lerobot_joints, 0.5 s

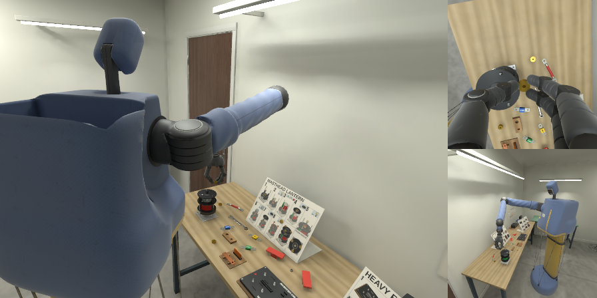R joints 103 27 -124 100 -58 0 -139, 799 -133 1071, 12 0 -99, 50 -86 6, 14, tips 0 -18 176, 15 18 177, -15 18 177. Torso joints 936. Base. Camera -627 -501 1780, 92 21 -32, 23 -97 3
{"j1.pos": 102.8, "j2.pos": 27.0, "j3.pos": -124.0, "j4.pos": 100.4, "j5.pos": -58.3, "j6.pos": -0.2, "j7.pos": -138.7, "grip.pos": 9, "thumb_x.pos": 0.0, "thumb_y.pos": -18.3, "thumb_z.pos": 175.7, "index_x.pos": 15.2, "index_y.pos": 17.7, "index_z.pos": 177.2, "middle_x.pos": -15.2, "middle_y.pos": 17.9, "middle_z.pos": 177.2, "t1.pos": 936.3, "forward.pos": 0.0, "left.pos": 0.0, "turn_left.pos": 0.0}

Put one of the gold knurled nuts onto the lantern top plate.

{"j1.pos": 102.4, "j2.pos": 22.2, "j3.pos": -124.6, "j4.pos": 98.4, "j5.pos": -58.7, "j6.pos": 6.9, "j7.pos": -150.4, "grip.pos": 0, "thumb_x.pos": 0.0, "thumb_y.pos": -12.2, "thumb_z.pos": 173.6, "index_x.pos": 15.2, "index_y.pos": 12.4, "index_z.pos": 175.5, "middle_x.pos": -15.2, "middle_y.pos": 12.7, "middle_z.pos": 175.5, "t1.pos": 935.6, "forward.pos": 0.0, "left.pos": 0.0, "turn_left.pos": 0.0}
